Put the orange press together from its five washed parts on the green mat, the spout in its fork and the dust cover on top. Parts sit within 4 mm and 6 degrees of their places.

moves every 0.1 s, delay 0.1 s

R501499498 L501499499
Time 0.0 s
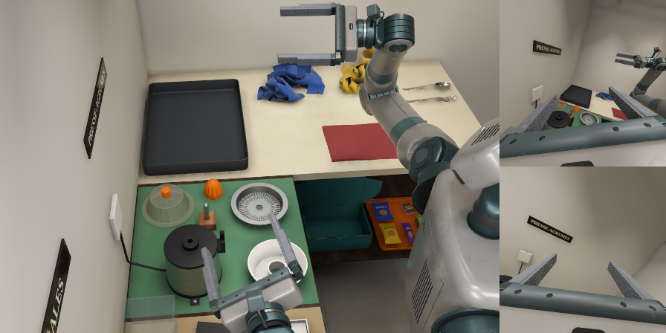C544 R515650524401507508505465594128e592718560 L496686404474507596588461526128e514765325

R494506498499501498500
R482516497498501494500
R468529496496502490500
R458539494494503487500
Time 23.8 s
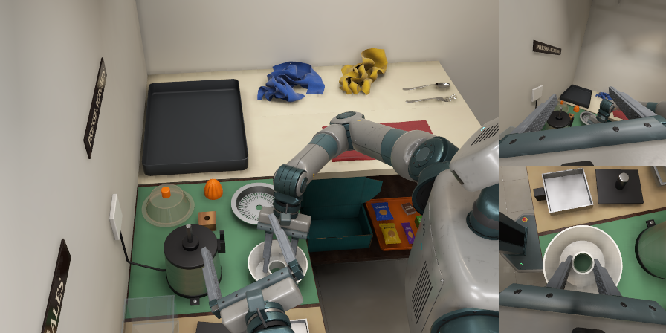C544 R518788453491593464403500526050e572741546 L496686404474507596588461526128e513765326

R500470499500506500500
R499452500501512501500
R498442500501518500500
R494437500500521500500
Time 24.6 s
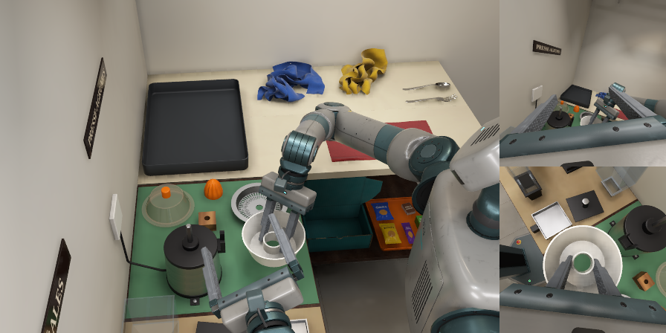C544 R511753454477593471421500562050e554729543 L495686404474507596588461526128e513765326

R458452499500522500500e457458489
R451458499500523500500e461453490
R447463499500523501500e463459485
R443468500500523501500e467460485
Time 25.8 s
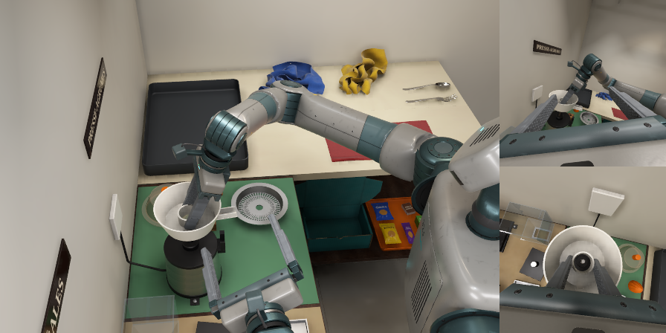C544 R462733453463593494483500599050e524701527 L495686404474507596588461526128e513765326

R501540501
R502529500
R502518500
R501508499
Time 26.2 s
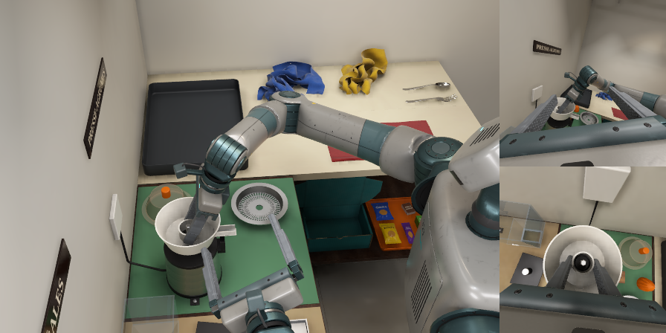C544 R462747453463593497491500600050e525710527 L495686404474507596588461526128e513765325

R501503499
hold
hold
hold
hold
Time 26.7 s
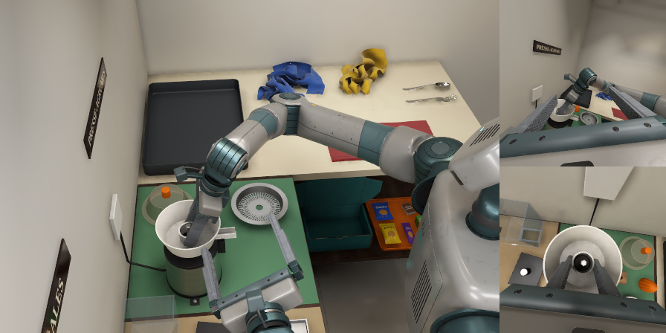C544 R462748453463593497491500600050e525710527 L495686404474507596588461526128e513765325

hold
R501503500
R501508500
R501511500
R501512499
R501511499
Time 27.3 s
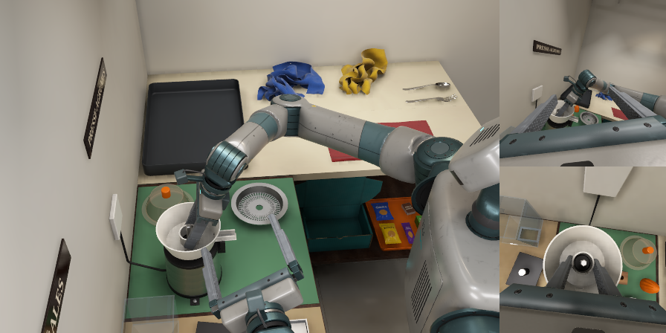C544 R462752453463593497491500600050e526712527 L495686404474507596588461526128e513765325

R502510499
R501506499
R501503499
hold
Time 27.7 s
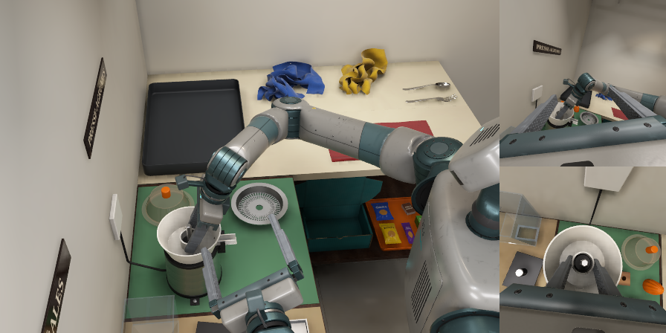C544 R462755453463593497491500600050e526714527 L495686404474507596588461526128e513765326

hold
hold
R501499500500500500520
hold
hold
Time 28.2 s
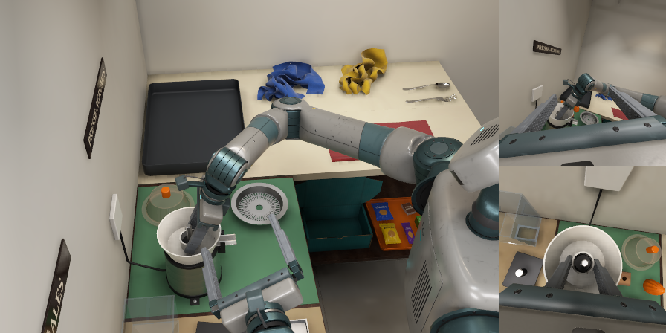C544 R462755453463593497491500600067e526714527 L495686404474507596588461526128e513765326

hold
R501491499
R501476499
R502458501500501500500
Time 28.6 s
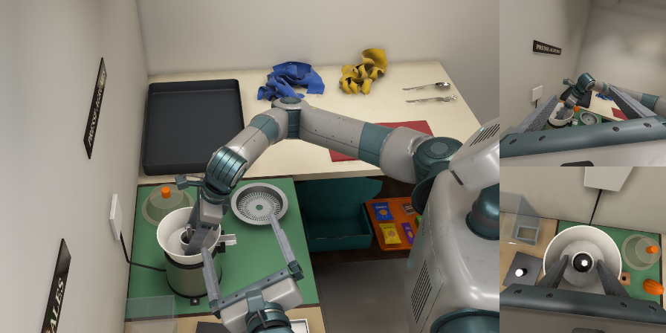C544 R462754453463593497491500600070e526714527 L495686404474507596588461526128e513765326

R504444503500503500500
R510442512500505500500e498459505
R519451524500507500500e511457517
R528470538500509500500e527469530
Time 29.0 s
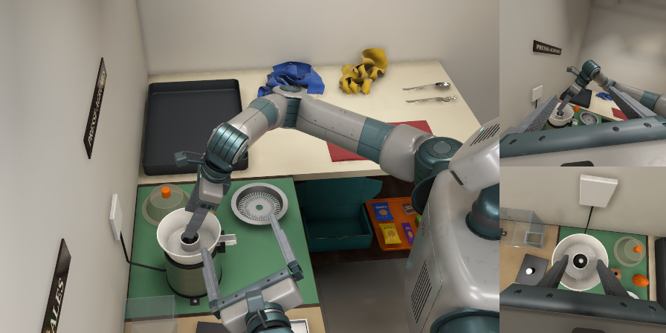C544 R464734457462593499496500600070e525700529 L495686403474507596588461526128e513765326

R536492548500510500500
R539510552500510500500
R539522553500510500500
R539530551500510500528
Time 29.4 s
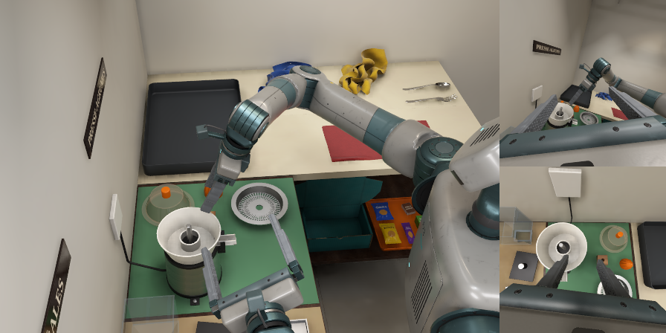C544 R476735474462592503508500600070e541699543 L496686404474507596588461526128e513765326

R537534549500510500500
R536537547500510500500
R535539546501511500500
R535541545501511500500
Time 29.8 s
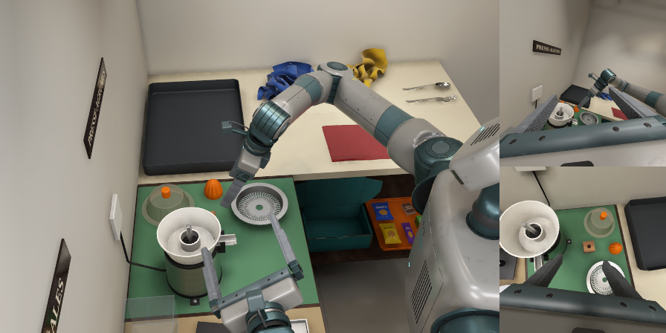C544 R488748491462592507520500598098e561703554 L496686404474507596588461526128e513765325

R534543543501510500500
R533545541500510500500
R531546539500510500500
R527544534500509500500
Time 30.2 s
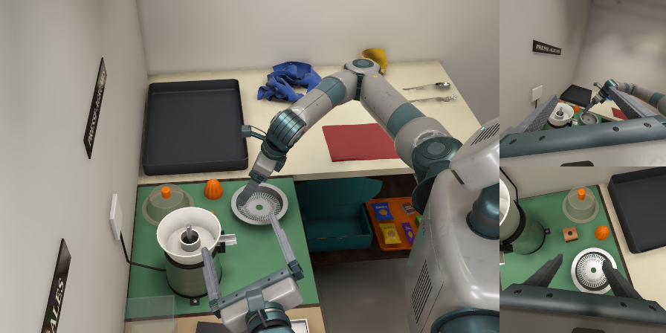C544 R498761505463592512530500595098e577705559 L496686404474507596588461526128e513765325

R521540527500508500500
R514532518
R509522510500503500500
R505513504
